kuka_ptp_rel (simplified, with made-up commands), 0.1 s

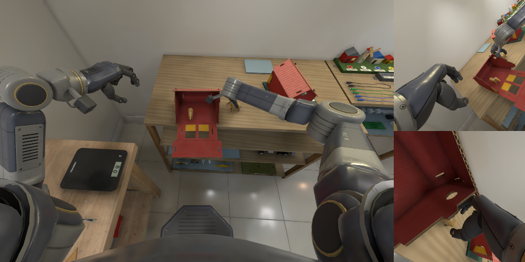R joints 25 70 -97 66 29 -66 47, 645 -193 921, 3 -43 -90, 100 8 0, 48, tips 15 15 125, 24 78 126, 6 78 125, -10 40 66, -21 39 60. L joints 69 51 -53 121 67 -78 -2, 468 214 1160, 33 -19 -93, -80 47 -38, 48, tips 15 -16 125, 24 -78 126, 7 -79 125, -10 -40 66, -21 -39 60. Torso joints 662. Base. Head 0 58. Camera 103 0 1509, 53 0 -85, 0 -100 0

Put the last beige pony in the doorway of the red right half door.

R: PTP_REL {A1 0.24, A2 -0.77, A3 -0.28, A4 -0.70, A5 -0.67, A6 0.98, A7 0.08}
R: GRIP(47.5)
L: GRIP(48.2)
